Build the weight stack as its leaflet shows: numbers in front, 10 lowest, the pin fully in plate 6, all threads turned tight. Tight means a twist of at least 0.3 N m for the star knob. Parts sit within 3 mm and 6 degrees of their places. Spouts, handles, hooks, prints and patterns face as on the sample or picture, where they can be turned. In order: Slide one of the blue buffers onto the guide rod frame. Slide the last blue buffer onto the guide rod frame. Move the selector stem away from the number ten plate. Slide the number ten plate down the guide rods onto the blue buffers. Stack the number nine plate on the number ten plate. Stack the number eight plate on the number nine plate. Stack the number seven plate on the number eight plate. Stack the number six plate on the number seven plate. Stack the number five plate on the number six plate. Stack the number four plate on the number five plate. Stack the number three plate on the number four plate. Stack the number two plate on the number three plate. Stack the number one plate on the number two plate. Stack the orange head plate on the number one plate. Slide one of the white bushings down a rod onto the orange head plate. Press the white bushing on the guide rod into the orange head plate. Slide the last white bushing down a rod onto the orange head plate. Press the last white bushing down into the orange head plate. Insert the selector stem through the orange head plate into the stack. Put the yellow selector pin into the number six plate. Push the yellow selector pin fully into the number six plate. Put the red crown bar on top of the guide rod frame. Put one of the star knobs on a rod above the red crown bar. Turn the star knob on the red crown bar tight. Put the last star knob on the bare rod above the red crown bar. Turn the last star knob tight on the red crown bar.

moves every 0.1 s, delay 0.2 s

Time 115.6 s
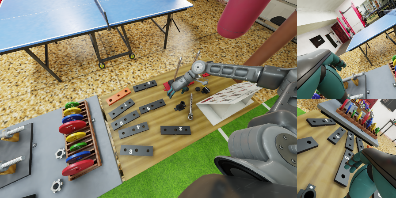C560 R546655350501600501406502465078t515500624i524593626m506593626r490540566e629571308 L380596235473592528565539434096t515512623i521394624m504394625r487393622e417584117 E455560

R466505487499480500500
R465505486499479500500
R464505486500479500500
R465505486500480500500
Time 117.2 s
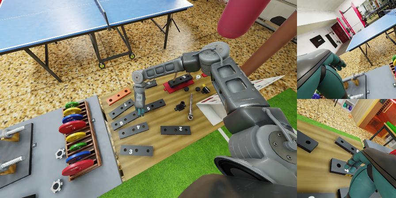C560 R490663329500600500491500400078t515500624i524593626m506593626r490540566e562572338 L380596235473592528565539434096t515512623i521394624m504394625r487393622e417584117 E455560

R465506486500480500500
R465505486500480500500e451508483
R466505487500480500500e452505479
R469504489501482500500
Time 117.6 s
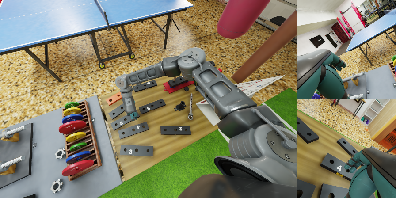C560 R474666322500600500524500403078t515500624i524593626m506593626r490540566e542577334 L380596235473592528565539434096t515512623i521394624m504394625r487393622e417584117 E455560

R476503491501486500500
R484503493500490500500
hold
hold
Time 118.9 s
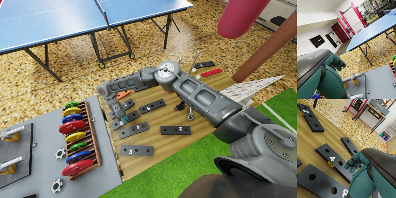C560 R460668317500600500551500414078t515500624i524593626m506593626r490540566e521581324 L380596235473592528565539434096t515512623i521394624m504394625r487393622e417584117 E455560

hold
R501511500t500503500i499499500m500498500
R501521500t500506500
R501528500t500520500i499491501m500491499r500500498
R499526500t500505500i500498500m500498499r500500501
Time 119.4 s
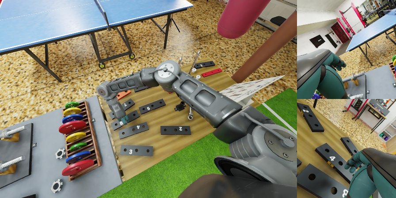C560 R459668317500600500551500414078t515500624i524593626m506593626r490540566e521582324 L380596235473592528565539434096t515512623i521394624m504394625r487393622e417584117 E455560

R500524500t501518499i500490500m500490499r500500499
R500520500t500491500i501501499m500502500r500500501
R500514500
R501509500t499486500e497502496
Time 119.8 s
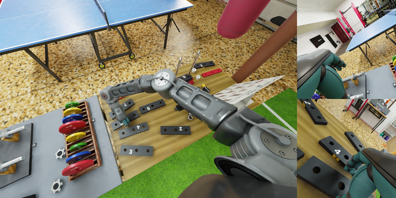C560 R460680317500600500551500414058t516514625i523587626m506586625r490540565e518589320 L380596235473592528565539434096t515512623i521394624m504394625r487393622e417584117 E455560

R501505499t499494499
R500502501t500499500
hold
Rt500501500
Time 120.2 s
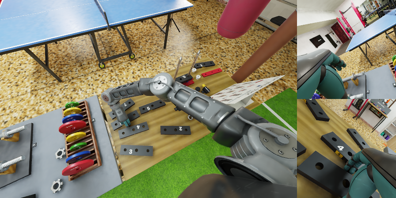C560 R460684317500600500551500414069t515505625i524588625m506588625r490540566e517591318 L380596235473592528565539434096t515512623i521394624m504394625r487393622e417584117 E455560

hold
Rt500505500i500494500m500495500
Rt500505500
Rt500505500i500494500
Rt500505500i500495500m500495500
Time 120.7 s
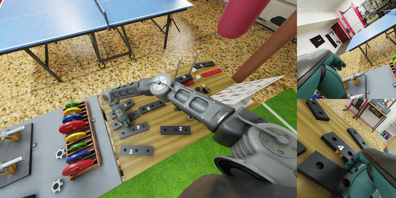C560 R460684317500600500551500414069t515505624i524588625m506589625r490540566e517591318 L380596235473592528565539434096t515512623i521394624m504394625r487393622e417584117 E455560

Rt500505500i500495500m500495500
Rt500505500i500495500m500495500
Rt500505500i499500500m500495500
Rt500505500m500501500
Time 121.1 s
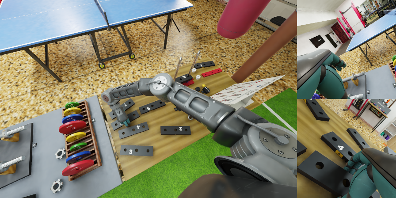C560 R460684317500600500551500414057t515510624i524581625m506582625r490540566e517591318 L380596235473592528565539434096t515512623i521394624m504394625r487393622e417584117 E455560

hold
Rt500508500i500495500m500496500
Rt502524496i499485498m500486497r500500498
Rt503539489i498477496m499478494r500500497
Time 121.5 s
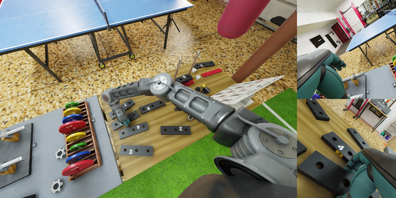C560 R460684317500600500551500414054t515513624i523582625m506582625r490540566e517591318 L380596235473592528565539434096t515512623i521394624m504394625r487393622e417584117 E455560

R500501500t504543486i498477495m499478493
Rt504543486i498476495m499477493r500500497
Rr500500497
hold
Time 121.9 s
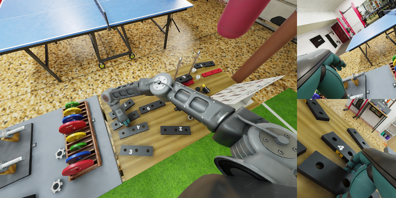C560 R460684317500600500551500414050t515515624i523580625m506580625r490540563e517591318 L380596235473592528565539434096t515512623i521394624m504394625r487393622e417584117 E455560

Rr500501497
R500494500
R500482500
R503466503500504500500t504543485r500501498
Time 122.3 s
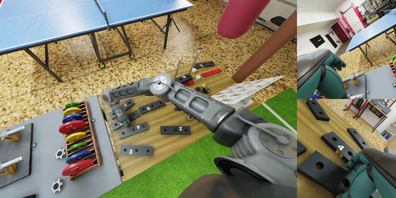C560 R460684317500600500551500414049t515515625i523579625m506579625r490541559e517591318 L380596235473592528565539434096t515512623i521394624m504394625r487393622e417584117 E455560

R507452509500509500500e527467527
R514448514500514500500e535464530
R519457516500518500500r500501498e539469527
R521467516500520500500
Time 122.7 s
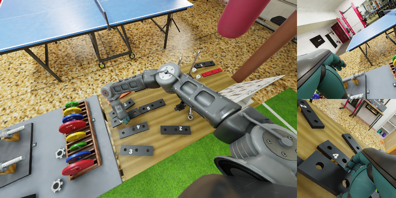C560 R462672318500600501544500410050t515515625i523579625m506579625r490542557e523584325 L380595235473592528565539434096t515512623i521394624m504394625r487393622e417584117 E455560

R521475517500520500500
R521475517499520501500
R521475518499521500500
R522475518500521500500e542483510
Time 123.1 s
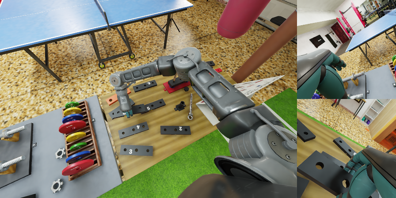C560 R471660325500600501518501402049t515515625i523579625m506579625r490543555e539575334 L380596235473592528565539434096t515512623i521394624m504394625r487393622e417584117 E455560

R521474518500520500500e541482507
R521474518500520500500e542485505
R521475518500521500500e540488502
R521475517500521500500e541489500
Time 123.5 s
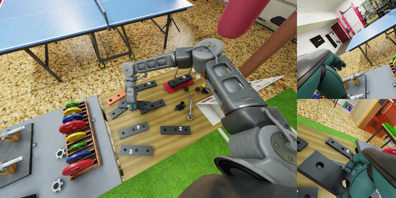C560 R480651332500600501489501401049t515515625i523579625m506579625r490543555e556569338 L380596235473592528565539434096t515512623i521394624m504394625r487393622e417585117 E455560

R521474517499520500500e540491498
R521475517499520500500e539492496
R522475518500520500500e539493494
R522475518500521500500e538492492
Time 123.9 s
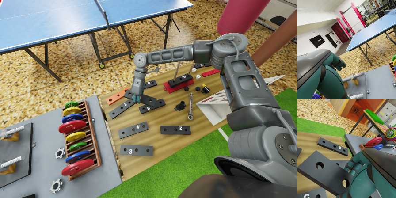C560 R488643338500600500464500407049t515515625i523579625m506579625r490543555e573564338 L380595235473592528565539434096t515512623i521394624m504394625r487393622e417584117 E455560

R522474518500521500500
R521474517500520500500
R521475517500520500500
R521475517500520500500
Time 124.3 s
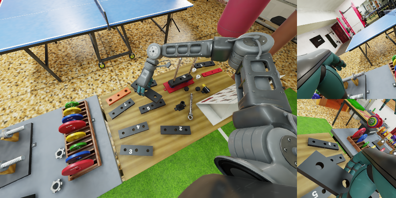C560 R497634345501600500438500421049t515515625i523579625m506579625r490543555e588561335 L380595235473592528565539434096t515512623i521394624m504394625r487393622e417584117 E455560

R521474518500521500500
R522474518501520500500
R522475518500520500500
R521475517500520500500
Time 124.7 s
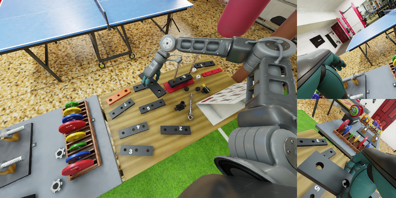C560 R507624352500600500416500445049t515515625i523579625m506579625r490543555e602562330 L380595235473592528565539434096t515512623i521394624m504394625r487393622e417584117 E455560

R521474518500521500500t502543485
R521474518500521500500
R522474518500521500500
R522475517500520500500
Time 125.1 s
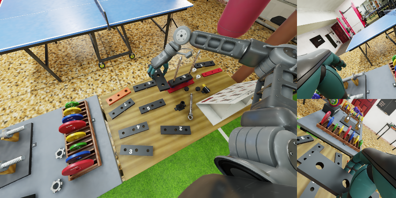C560 R514616358500600500405500468049t515515625i523579625m506579625r490543555e613564323 L380595235473592528565539434096t515512623i521394624m504394625r487393622e417584117 E455560

R522474517501520500500
R522475518501520500500
R522477518500520500500
R523480519500520500500t505543485
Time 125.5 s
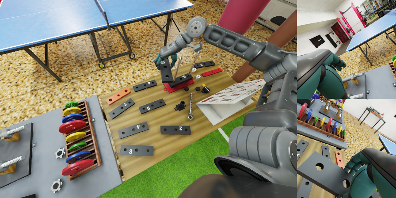C560 R525606366500600500400500500049t513515624i523579625m506579625r490543555e620567317 L380595235473592528565539434096t515512623i521394624m504394625r487393622e417584117 E455560

R523482519500521500500
R524484520500521500500
R525486520500520500500e506507492
R526489521500520499500e506510492
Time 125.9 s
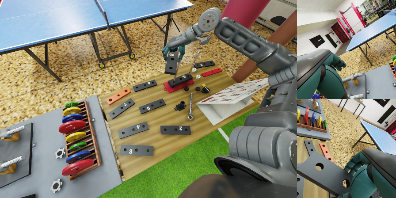C560 R534599373500600499404500529049t513515624i523579625m506579625r490543555e625569313 L380595235473592528565539434096t515512623i521394624m504394625r487393622e417584117 E455560

R526490521501520499500e506506493
R527493521501521500500e506505492
R528496522500521500500t506543485
R528495522500520500500
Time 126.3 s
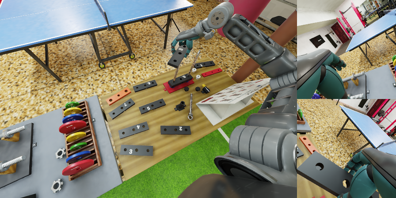C560 R545597381500600500417500555049t513515624i523579625m506579625r490543555e627572309 L380596235473592528565539434096t515512623i521394624m504394625r487393622e417584117 E455560

R527496523500520499500
R527496522501520500500
R528496522501520500500
R525497519500518500500
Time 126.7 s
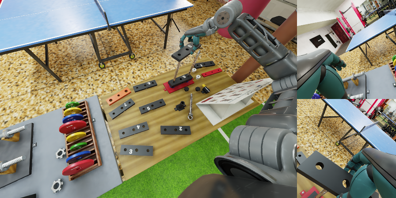C560 R555597388500600499433501574049t514515624i523579625m506579625r490543555e629574307 L380596235473592528565539434096t515512623i521394624m504394625r487393622e417585117 E455560

R519499516500514499500
R512504511500509499500
R505511505
R501512502
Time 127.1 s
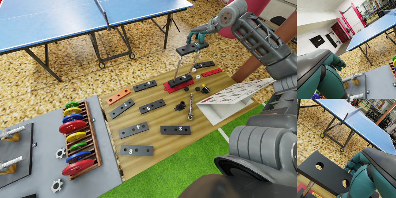C560 R566598396500600499455501589049t515515624i523579625m506579625r490543555e630574306 L380596235473592528565539434096t515512623i521394624m504394625r487393622e417585117 E455560

R500505501501500500500
R500498501
R500495501
hold
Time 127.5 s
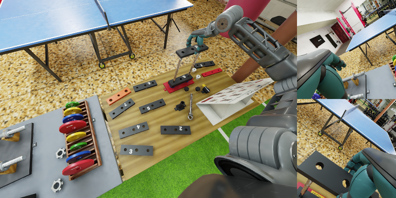C560 R566603397500600500457500590049t515515624i523579625m506579625r490543555e630574305 L380596235473592528565539434096t515512623i521394624m504394625r487393622e417584117 E455560

hold
hold
R500495502
hold
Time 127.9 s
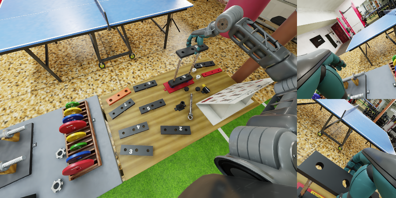C560 R566603397500600500457500590049t515515624i523579625m506579625r490543555e630574305 L380596235473592528565539434096t515512623i521394624m504394625r487393622e417585117 E455560

hold
R500495501
hold
R500496501
